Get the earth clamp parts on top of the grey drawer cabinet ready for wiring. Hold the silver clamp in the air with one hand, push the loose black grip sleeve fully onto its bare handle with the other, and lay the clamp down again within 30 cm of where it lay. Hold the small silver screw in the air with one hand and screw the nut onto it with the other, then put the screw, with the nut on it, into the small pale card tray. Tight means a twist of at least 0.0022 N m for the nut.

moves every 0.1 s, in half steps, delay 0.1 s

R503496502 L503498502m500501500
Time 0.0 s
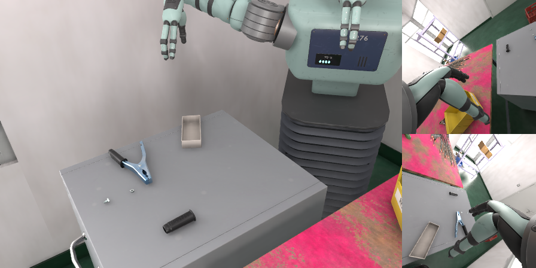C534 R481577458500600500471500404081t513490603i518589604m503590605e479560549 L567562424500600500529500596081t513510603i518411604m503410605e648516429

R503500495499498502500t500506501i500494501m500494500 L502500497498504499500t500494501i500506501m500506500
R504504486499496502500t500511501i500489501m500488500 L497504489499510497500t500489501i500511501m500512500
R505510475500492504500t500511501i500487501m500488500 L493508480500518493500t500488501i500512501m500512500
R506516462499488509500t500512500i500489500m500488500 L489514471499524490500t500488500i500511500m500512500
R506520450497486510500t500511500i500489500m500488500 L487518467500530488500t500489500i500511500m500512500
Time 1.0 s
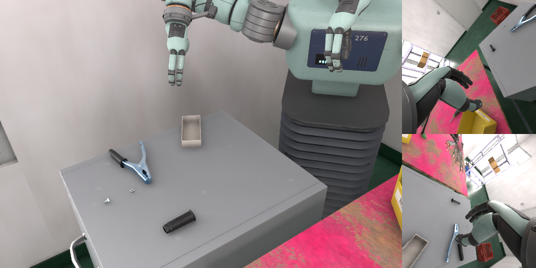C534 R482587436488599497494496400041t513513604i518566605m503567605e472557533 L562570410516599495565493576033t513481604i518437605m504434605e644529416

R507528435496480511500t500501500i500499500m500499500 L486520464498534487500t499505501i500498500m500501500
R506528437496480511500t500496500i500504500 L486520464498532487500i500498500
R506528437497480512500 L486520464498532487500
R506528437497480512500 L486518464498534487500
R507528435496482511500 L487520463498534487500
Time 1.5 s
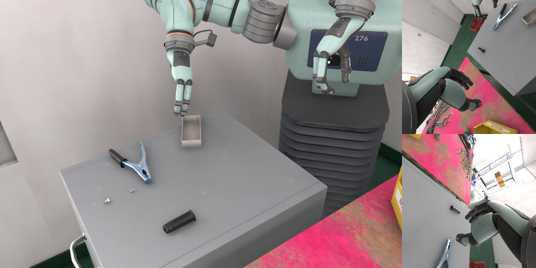C534 R483596418478597492513495401038t513514604i518565605m503565605e468556517 L557576399525596487584485552035t512484605i518437605m504437605e640540409

R507528435496482511500 L487520463498534487500
R508530438496480511500e499510433 L486520464497534489500
R506528437496480511500e502508436 L486518464497534489500
R506526437497480512500 L488518465496534486500
R506528437497480512500 L488520465496534486500
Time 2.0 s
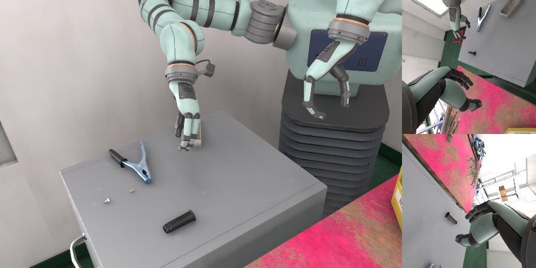C534 R484605399471594485532495405040t513513604i518565605m503566605e467559500 L553582388531592476594474523035t512484605i518437605m504437605e634550406

R506530437496480511500 L486522464498534487500
R505530436496480511500 L486520464498534487500
R505536443496482511500 L488520465498534487500
R505544452497486510500 L488518465497534489500
R505550468499490506500 L488518465495532488500
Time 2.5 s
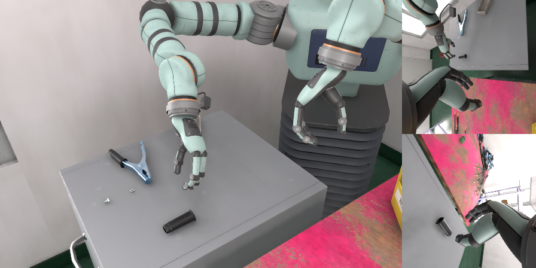C534 R485615382464591477549497413040t513513604i518565605m503566605e469565483 L548589377533588465592463492035t512484605i518437605m504437605e625558406

R504552486 L488516468495530488500
R501542498 L492512474497526489500
R501526503497500501500 L495510481498520492500
R503512502 L499504490498512496500
hold
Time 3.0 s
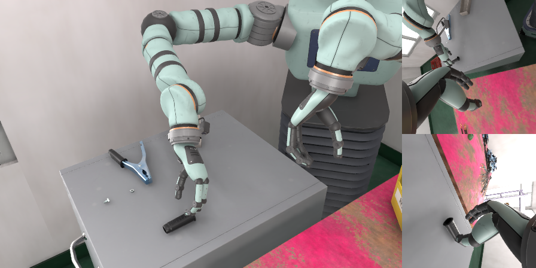C534 R485627379464590475552497415040t513513604i518565605m503566605e470571478 L545593369531584455584454472035t512484605i518436605m504437605e614562409

hold
hold
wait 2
R502496504
R504494505 L506494506
R505492503
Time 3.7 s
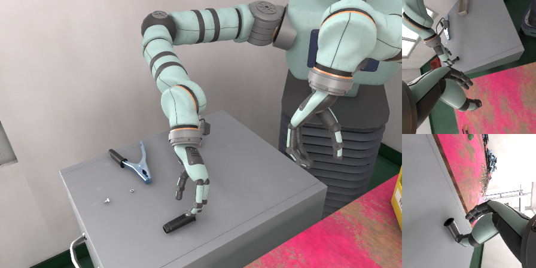C534 R485627379464590475552497415040t513513604i518565605m503566605e470571478 L545593369531583454584453471035t512484605i518436605m504437605e614563410

hold
hold
R502508501
R501518503e503506490
R501528503502500501500
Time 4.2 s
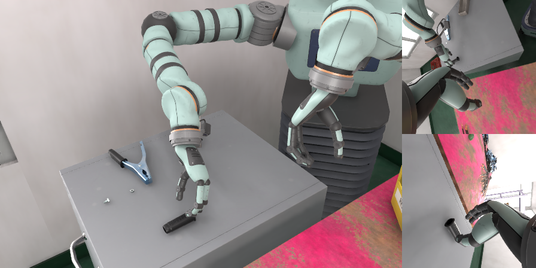C534 R485629379464590475552497415040t513513604i518565605m503566605e470572478 L545593369531583454584453471035t512484605i518437605m504437605e614562409

R503532502
R503528502
R502518501
R503508502 L504496505
R503500502
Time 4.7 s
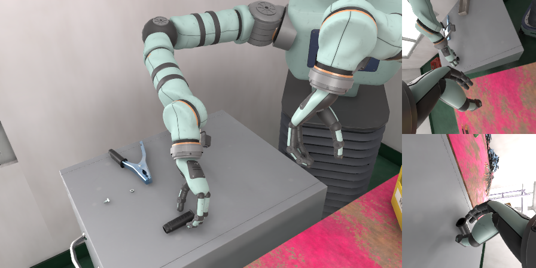C534 R485636379463590476552498415040t513513604i518565605m503566605e470574477 L545593369531583454584453471035t512484605i518437605m504437605e614563409

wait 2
Rt500505500i500495500m500495500
hold
Rt500505500m500495500
Rt500504500i500496500m500495500
Rt500503500i500496500m500495500
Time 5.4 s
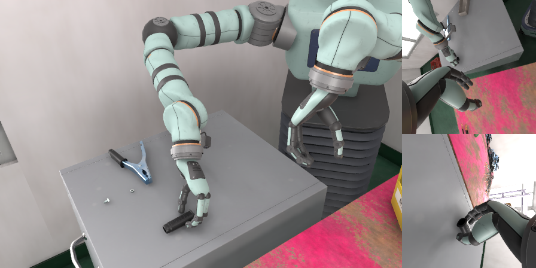C534 R485636379463590476552498415031t513518604i518561605m503561605e470575476 L545593369531583454584453471035t512484605i518437605m504437605e614562409

Rt500503500i500496500m500495500
Rt500503500i500496500m500495500
Rt500504500i500496500m500495500
Rt500499500i500496500m500499500
Rt499500500i500499500m500499500
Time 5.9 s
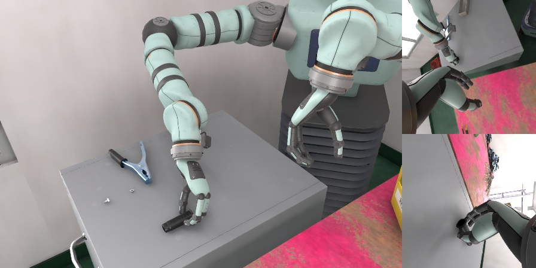C534 R485636379463590476552498415021t513521604i518555605m503554606e470575476 L545593369531583454584453471035t512484605i518437605m504437605e614562409

Rt500506499i500498499m500498499
Rt501512497i500495498m500496498
Rt501515496i500493498m500495498
hold
Ri499492498m500495498
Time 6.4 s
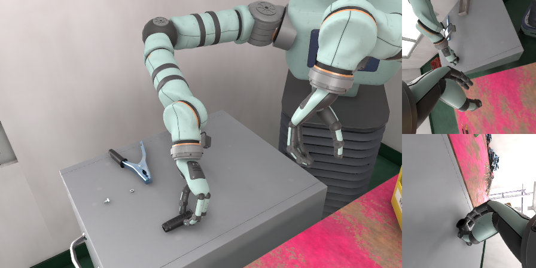C534 R485636379463590476552498415019t513522604i518554605m503554605e470575476 L545593369531583454584453471035t512484605i518437605m504437605e614562409

hold
hold
R503482502 L515484502
R503464502 L528470500
R511440504497498501500 L547450499
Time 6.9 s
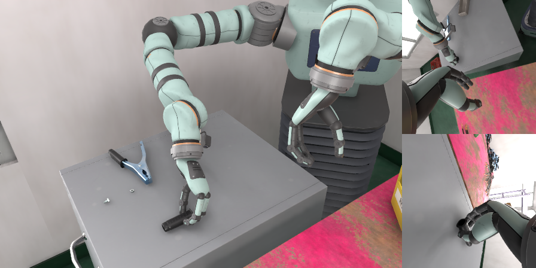C534 R485635379463590476552498415019t513522604i517554605m503554605e470574477 L546592369531583454584453471035t512484605i518436605m504437605e615562409

R525422505494494499500 L563432499
R547436506486486496500 L570422499
R568462509477480496500 L570422499
R577480510475478495500 L553436508
R578488508475478495500 L528460519
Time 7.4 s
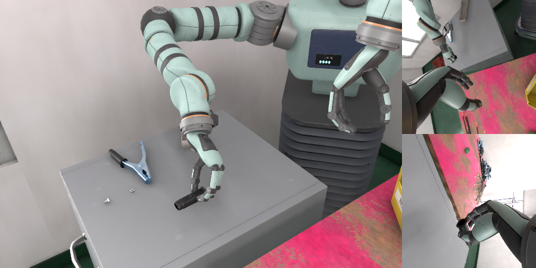C534 R495621379468587463560488421019t513522604i517554605m503554605e469570481 L562574368531583454584454471035t512484605i518436605m504437605e628554406

R578492508475476495500 L488504525
R578494508475476495500 L451548529
R577494510475476495500 L432566530
R577492510475476495500 L430568529502500501500
R578492508475478495500 L435566529
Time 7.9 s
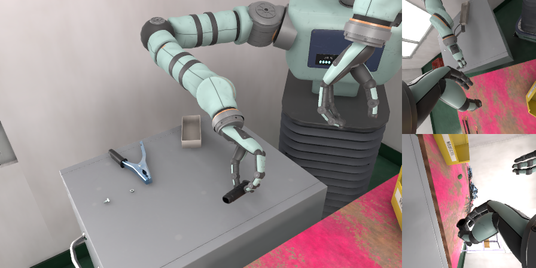C534 R516618381482576438574469441019t513522604i517554605m503554605e467578482 L555579374531583454584453471035t512484605i518436605m504437605e625555406

R579492506475478495500 L440564528
R577492507475478495500 L448562523
R569492508477478496500 L456560516
R552494507481484496500 L467558509
R535496504489490496500 L481556501
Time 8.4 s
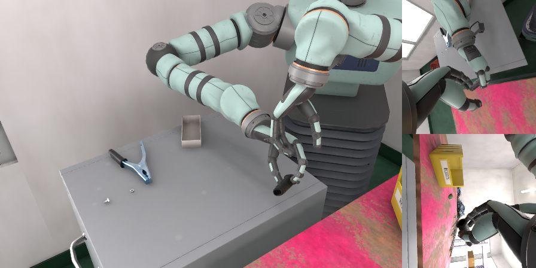C534 R537616382500561420582455466019t513522604i517554605m503554605e470594479 L539598380531584455584453471035t512484605i518436605m504437605e612565410

R520496502494494499500 L498548492
L512542484
L517534482
L515524486
L510512494
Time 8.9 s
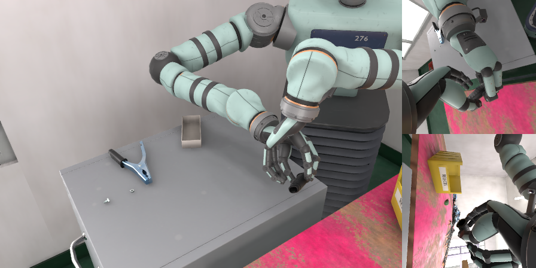C534 R542616382505556417583452473019t513522604i517554605m503554605e471598478 L537611377531584455584454471035t512484605i518436605m504437605e611573409

L504502500
hold
hold
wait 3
R504498500
hold
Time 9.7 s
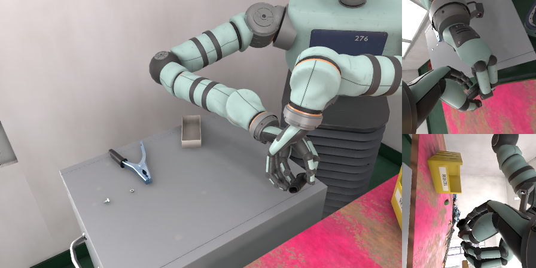C534 R542616382505556417583452473019t513522604i517554605m503554605e471598478 L538613376531584455584454471035t512484605i518436605m504437605e612575409

hold
hold
L502498501496504500500t500494500i500505500m500504500
L502500501494508499500
Lt500494500i500505500m500504500
R503496502 Lt500495500i500505500m500504500
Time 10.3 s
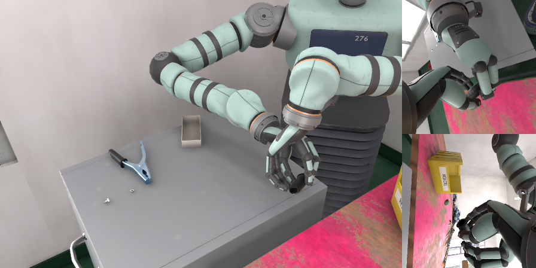C534 R542616382505556417583452473019t513522604i517554605m503554605e471598478 L538614376530583452583453470028t512481605i518440605m504439605e612575409

L502496501500502500500t500495500i500505500m500504500
Lt500495500i500505500m500504500
Lt500501500i500501500m500504501
Lt500501499m500504500
Rt499513497m501495499 Lt500500499
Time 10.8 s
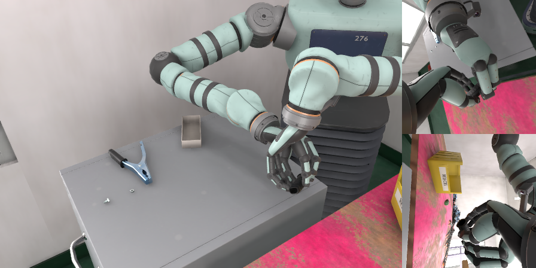C534 R542616382505556417583452473019t513522604i517554605m503554605e471598478 L538614376529582452582452469020t513477605i518445606m504444605e612575409

Lm500502500
Lt499498500m500501500
hold
hold
hold
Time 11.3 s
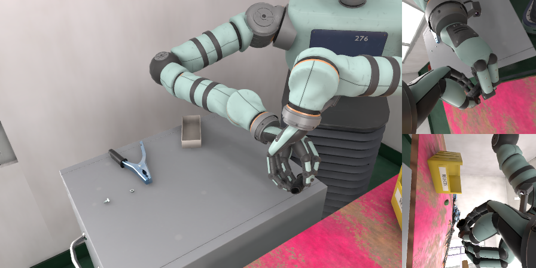C534 R542616382505556417583452473019t512522604i517554605m504554606e471598478 L538614376529582452582452469021t513479605i518445605m503446606e612575409

hold
hold
Rt501513497
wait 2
Rt501507499i500496499m500497499
Rt499500500i500499500m500499500
Rt500499500i500501500m500501500
Rt500499500i500502500m500502500
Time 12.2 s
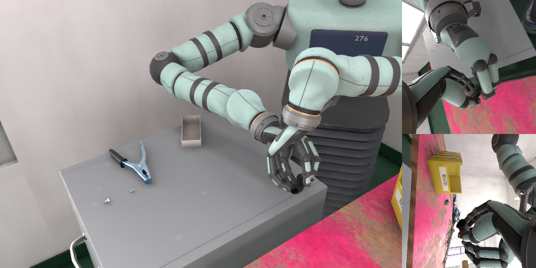C534 R542616382505556417583452473020t512521605i517554605m504554606e471598478 L538614376529582452582452469021t513478605i518445605m503446606e612575409

Rt500499500i500503500m500503500
Rt500498500i500503500m500503500
Rt500494500i500506500m500507500
Rt500496500
Rm500504499
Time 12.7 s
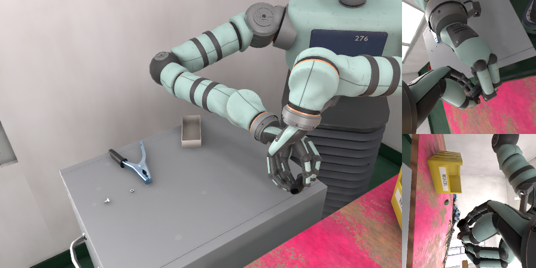C534 R542616382505556417583452473028t512518605i517559605m504559606e471598478 L538614376529582452582452469021t512478605i518445605m503446606e612575409

Rt501500500
hold
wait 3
R501488514t500495500i500505500m500505500
R498478531t500493500i500507500m500507500
R482474552501496503500 L504496505
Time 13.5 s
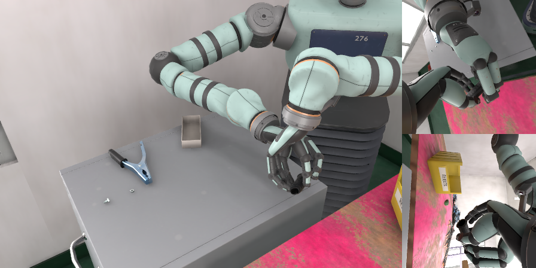C534 R542615383505556417583452473035t513515605i517563605m504564605e471598479 L538614376529582452582452469021t512478605i518445605m503446606e612575409

R460478565503488506500
R439494562506480510500
R420510551508476514500
R408516544508476514500e499388546
R405514540510476515500e505422540
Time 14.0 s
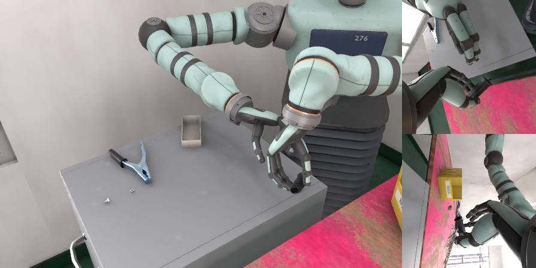C534 R529613397512559420590459483047t513509605i517569605m504570605e464576494 L538614376530582452582452469021t512478605i518445605m503446606e612575409

R412510537516474516500
R416504530521474516500
R421498521522474517500
R426496520523476520500
R427494518523476520500
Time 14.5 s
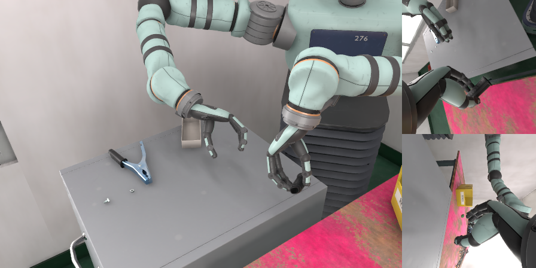C534 R505616407520571433596473500047t513509605i517569605m504570605e465563501 L538614376529582452582452469021t512478605i518445605m503446606e612575409

R427492518524476518500
R428492516524478518500
R428492516523478520500
R430492517521476519500e512492447
R431494516522476517500
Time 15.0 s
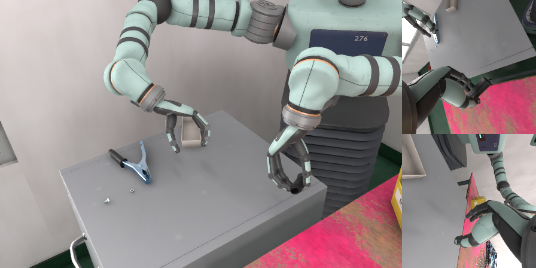C534 R485616412519587454598488518047t513509605i517569605m504570605e467561495 L538614376529582452582452469021t512478605i518445605m503446606e612575409

R431492516522476517500
R430494517523476520500
R432494518523476520500
R435498516521478519500
R449524512517482514500
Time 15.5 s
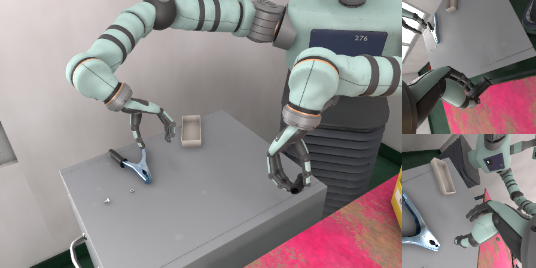C534 R465615417513596477592497539047t513509605i517569605m504570605e471560480 L538614376529582452582452469021t512478605i518445605m503446606e612575409

R465550510514486512500
R480552507
R495538504502498504500
R504518505
hold
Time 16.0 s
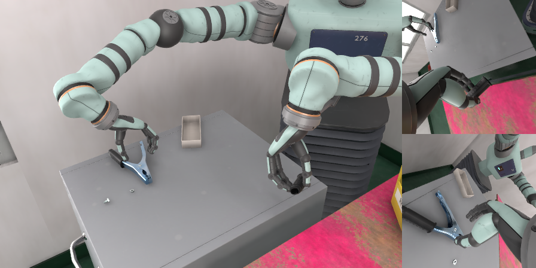C534 R455626419507599488588500548047t513509605i517569605m504570605e475568469 L538614376529582452582452469021t512478605i518445605m503446606e612575409

hold
hold
hold
hold
hold
R506496506
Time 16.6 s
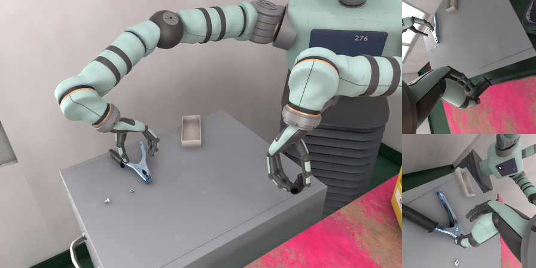C534 R455627419506599488588500548047t513509605i517569605m504570605e475568469 L538614376530582452582452469021t512478605i518445605m503446606e612575409

hold
hold
hold
R503506502
R503516502500498500500
R503526502
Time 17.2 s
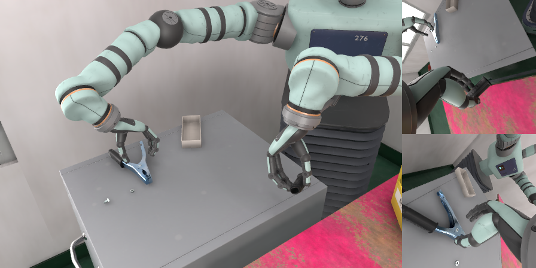C534 R455628419506599488588500548047t513509605i517569605m504570605e475568469 L538614376529582452582452469021t512478605i518445605m503446606e612575409

R503530502
R502528504499500502500
R504518505
R507508504
hold
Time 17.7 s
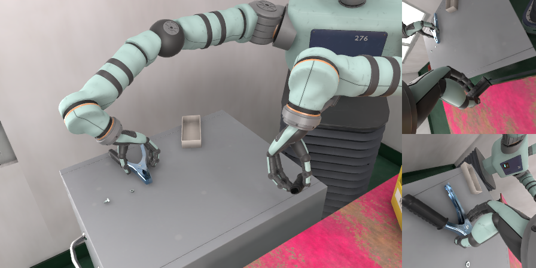C534 R455636419506599488587501549047t513509605i517569605m504570605e475573467 L538614376529582452582452469021t512478605i518445605m503446606e612575409

hold
hold
Rt500506500i500495500m500495500
hold
Rt500506500i500495500m500495500
Rt500505500i500495500m500495500
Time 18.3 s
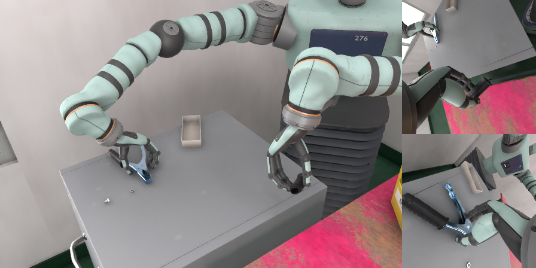C534 R455636419506599487587501549039t513514605i517565605m504566605e475573467 L538614376529582452582452469021t512478605i518445605m503446606e612575409

Rt500505500i500495500m500495500
R504496505t500505500i500495500m500495500
Rt500500499i501500500m500495500
Rm500495500
Rt501514497i500492498m500497499
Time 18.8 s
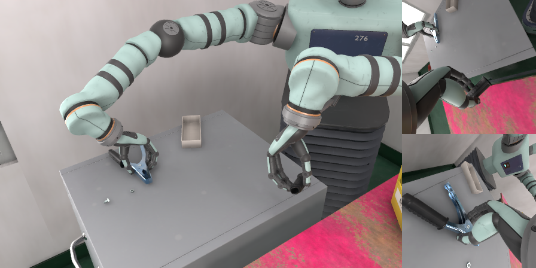C534 R455636419506599487587501549032t513516605i518562606m504559605e475573468 L538614376529582452582452469021t512478605i518445605m503446606e612575409

Rt502527493i499484496m500495498
Rt503535487i499478493m500491496
Rt503533488
Rm500489496
hold
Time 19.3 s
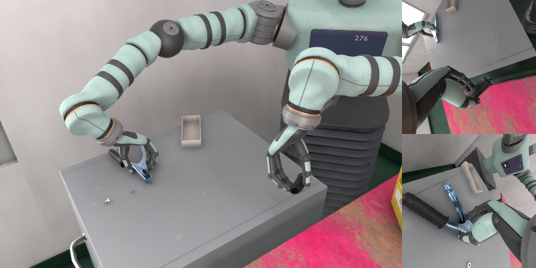C534 R455636419506599487587501549028t512519604i518561605m503559605e475573468 L538614376529582452582452469021t512478605i518445605m503446606e612575409

hold
Rt506532488
Ri499482495
hold
Rt504531488
Rt502531487m501490496
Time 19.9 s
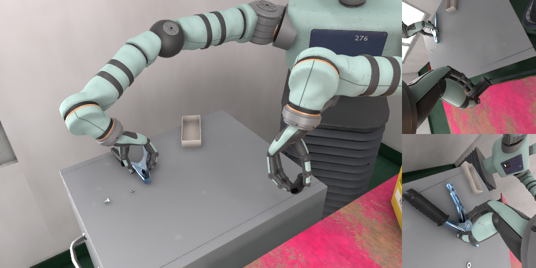C534 R455636419506599487587501549028t515520605i517561605m503559605e475573468 L538614376529582452582452469021t512478605i518445605m503446606e612575409

Rt500531487
hold
hold
hold
R505488503 L501494510496504502500
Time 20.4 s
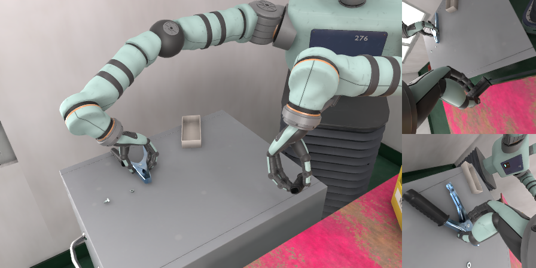C534 R455636419506599487587501549028t513520604i517562605m504559605e475573468 L538614376529582452582452469021t512478605i518445605m503446606e612575409

R505480503 L500488521493510505500
R505466503 L498482531487518506500e519494490
R507452504 L497478542483524509500
R510440503502500501500 L495476548482528511500
R517436503503500502500 L494476550482530511500
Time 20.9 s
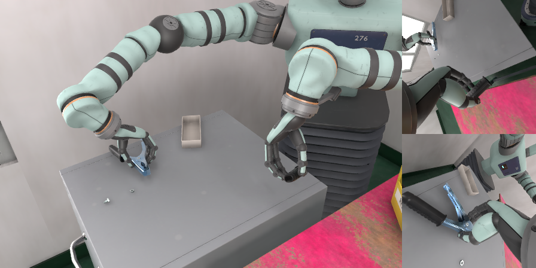C534 R455630419506599487587501549027t513521604i517562605m504559605e475570468 L536611382519578441580453463021t512478605i518445605m503446606e617574406

R534444497507500504500 L493476549481530510500
R551456492513502505500 L493476549481530510500
R562470489517502507500 L493476549481530510500
R570480487517502507500 L494476547482528511500
R571484485517502507500e521484475 L494478547482528511500
